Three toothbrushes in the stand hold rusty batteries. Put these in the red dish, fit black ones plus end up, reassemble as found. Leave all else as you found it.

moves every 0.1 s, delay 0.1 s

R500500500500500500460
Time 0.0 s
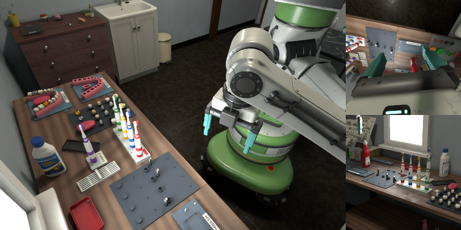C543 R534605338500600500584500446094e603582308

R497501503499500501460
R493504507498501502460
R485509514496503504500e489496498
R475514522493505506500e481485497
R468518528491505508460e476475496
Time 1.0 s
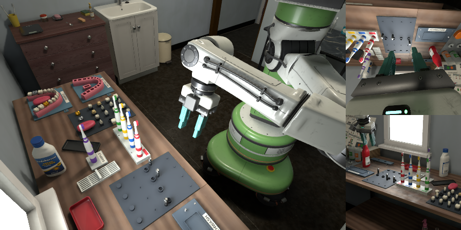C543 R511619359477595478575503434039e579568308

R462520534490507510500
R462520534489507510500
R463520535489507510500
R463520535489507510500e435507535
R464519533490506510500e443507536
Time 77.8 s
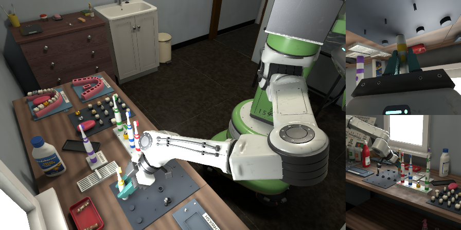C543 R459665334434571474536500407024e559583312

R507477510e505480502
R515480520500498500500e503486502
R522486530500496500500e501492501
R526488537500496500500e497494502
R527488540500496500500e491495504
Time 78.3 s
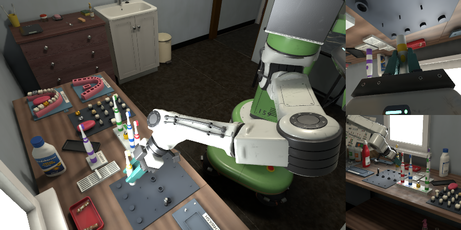C543 R466655344435571472540500408024e561576313

R527489542500495500500e483497506
R525490544500495500500e475499509
R519492547500495500500e463503514
R513494548500495500500e453506520
R504498550500495500500e444511526
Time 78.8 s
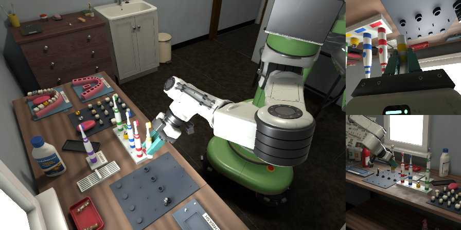C543 R479650367437571467547500412024e551575317

R496501550500496500500e441514534
R486503548500496500500e443516539
R479503545500495500500e448515542
R471504541500495499500e455514542
R466504536500496500500e464513538
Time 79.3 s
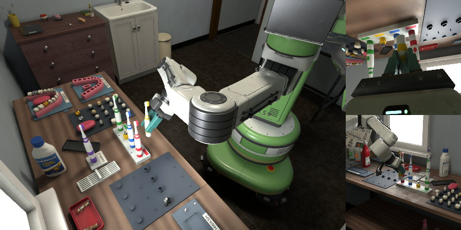C543 R474651392441571461555500416024e522582335

R466503526500497500500e475509530
R468502515500498500500e485506519
R469501500e495503507
R471501489500499501500e502500497
R478501486
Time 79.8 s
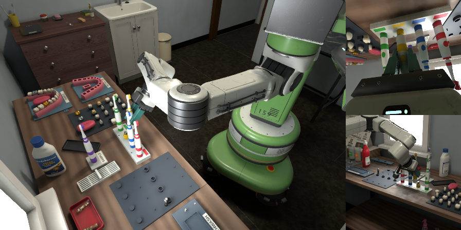C543 R456653401443571458559500419024e510586349

R486500490
R494499494
R498499498
hold
hold
R500504500
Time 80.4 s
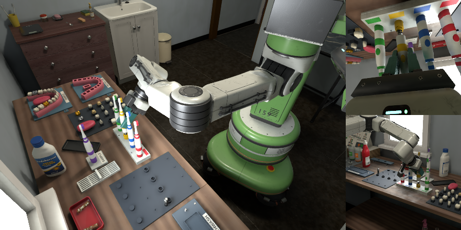C543 R451653397443571458559500419024e511587347

R500509501
R500512501
R500512500
R500511500
R501510500e499502501
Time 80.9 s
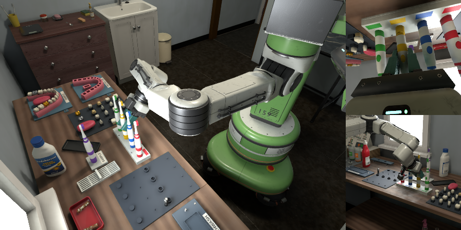C543 R451658397443571458559500419024e510590347

R501510500
R500513500
R500516500
R500518500
R501515501
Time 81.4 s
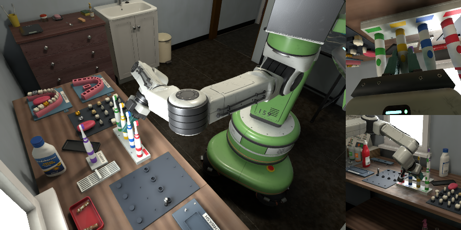C543 R451659397442569457560500420024e510591348

R501511501
R501508501
R501505501
R501504501
hold
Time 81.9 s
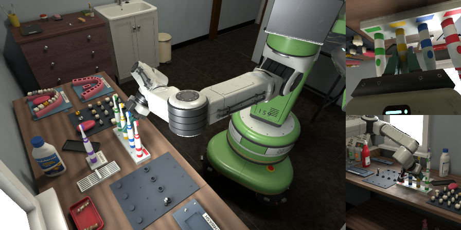C543 R451659397442569457560500420024e510591348

hold
R501504501501501498513
hold
hold
hold
hold
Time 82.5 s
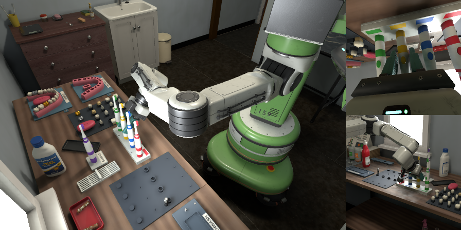C543 R451660397443570458559500419036e510591348

hold
R502500502
R506500505
R513499510e496499506
R520499515e494500509
R518499519e492502512
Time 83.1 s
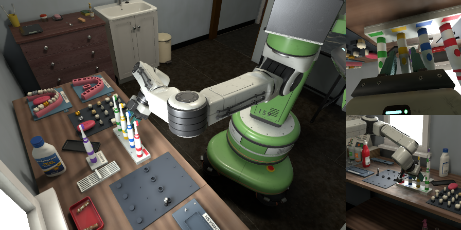C543 R454660399443571458559500419037e510591348

R510499521e491503514
R498499523e488501520
R486498524
R482497522
R487498516
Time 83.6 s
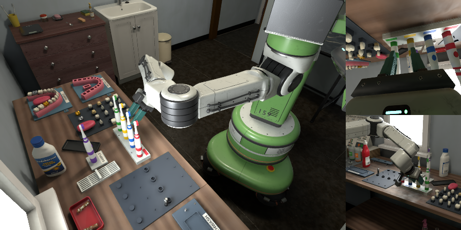C543 R456659410443571458559500419037e504592358

R493499509
hold
hold
hold
hold
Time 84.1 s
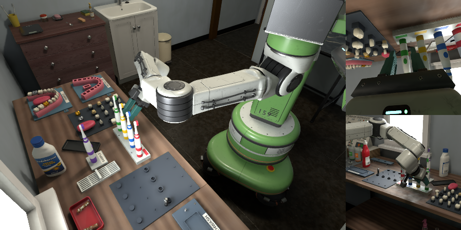C543 R452659415443571458559500419037e502593362

R496500497
R492500494
R486500490
R483500487e503496494
R485500488
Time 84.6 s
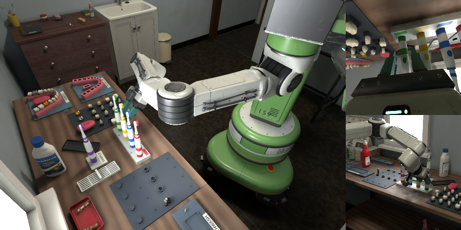C543 R448659412443571458559500419037e503593361

R488499491
R492500494
R495500496
R497500498
hold
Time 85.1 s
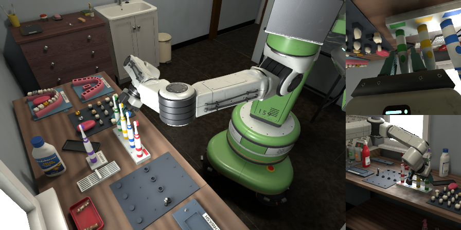C543 R443659408443571458559500419037e504593359

hold
R501499501500500500463
hold
hold
R500500500
hold
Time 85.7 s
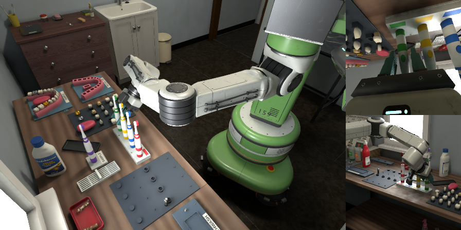C543 R443659408443571458559500419037e504593358

hold
hold
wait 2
R500498500
R499497501499500499500
R498498503495500497500
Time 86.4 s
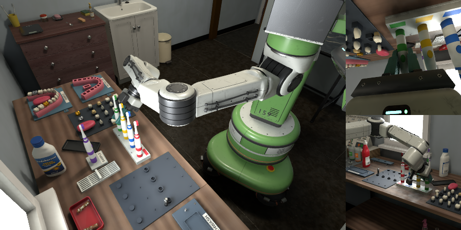C543 R443659408443571458559500419024e504593358

R497500504492500494500
R496501506491500493500
R496502506492500494500
R497501505495500497500
hold
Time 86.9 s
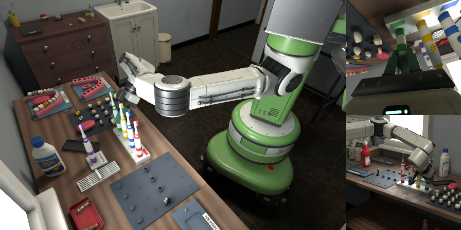C543 R441659410450570449559484421024e500592367

R499496501e499493504
R499492501e500490502
R501487498503501503500e504492491
R503483496507501506500
R505489495510500507500
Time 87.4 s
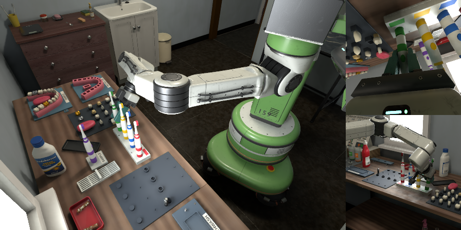C543 R441657410449570450559485420024e500590366

R503493496509500507500
R502496498505500504500
R501498499502500502500
hold
R500500500500500500500
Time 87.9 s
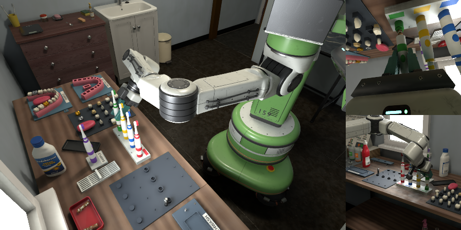C543 R443653408443571458559500419024e504589358

R500500501
R505500504
R511499507
R519499512e497498506
R527499514e497498506
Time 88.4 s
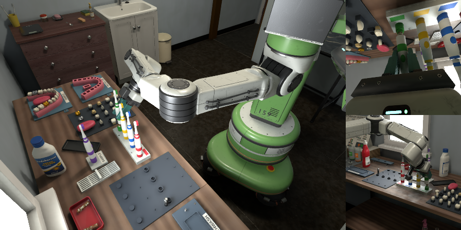C543 R445653410443571459559500419024e504589358

R531499506500501500500e501496499
R533499493500502500500
R536498479500502500500
R538499470500503499500e522494465
R535500463500504499500e528490462
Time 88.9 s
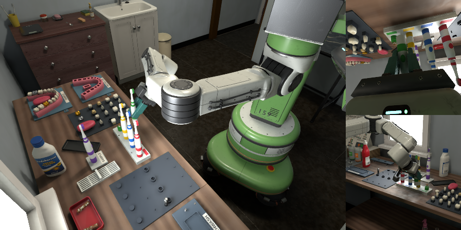C543 R461653409441571460557501418024e507588354

R532500460500504500500e534489458
R528501457500504500500e539490459
R524501455500504500500e545489459
R518502452500504500500e552488459
R513502451500503500500e556487461
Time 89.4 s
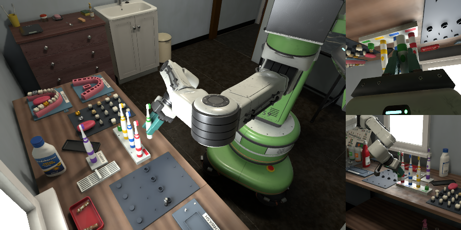C543 R477653387439571465550500414024e526582331

R505503450500504499500e557487468
R496503451500504499500e553488475
R485504452500504500500e543490483
R477504455500504501500e532493489
R473503456500504500500e523495493
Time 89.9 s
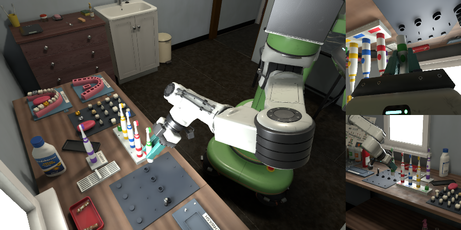C543 R477655361437571469544500410024e553576316

R471503458500504500500e515497496
R472503461500503500500e508498498
R475504465500503500500e505500498
R481506473500503501500e501503499
R487510482
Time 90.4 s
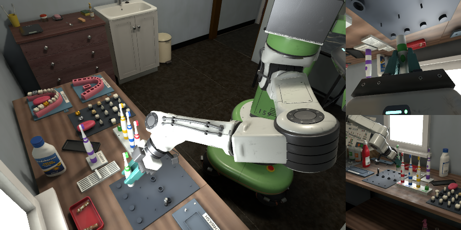C543 R463657339435571473538500407024e560575313

R493512491
R497512496
hold
R500502500
hold
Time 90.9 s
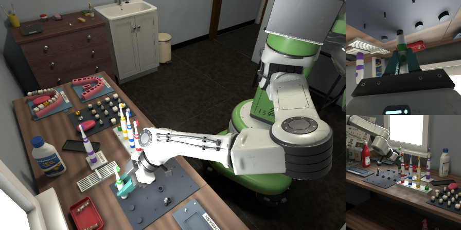C543 R459663334434571474536500407023e559579313

hold
R500501501
R500503500
R500505500
R501505500
